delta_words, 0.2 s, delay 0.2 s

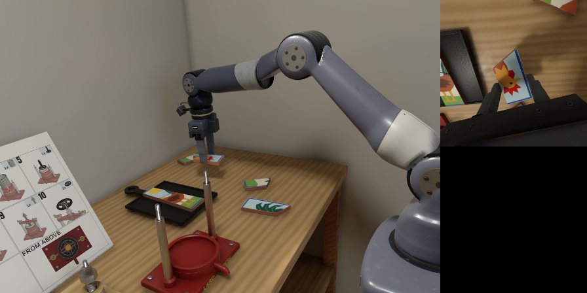R -70 391 973, 3 100 -2, 36 1 93, 52. Base. Camera 476, -3 35 94, 100 8 0

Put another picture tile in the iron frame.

R left 43 up 20 near 39 tipaway 1 ccw 41 tipleft 1 close 10 B500500500
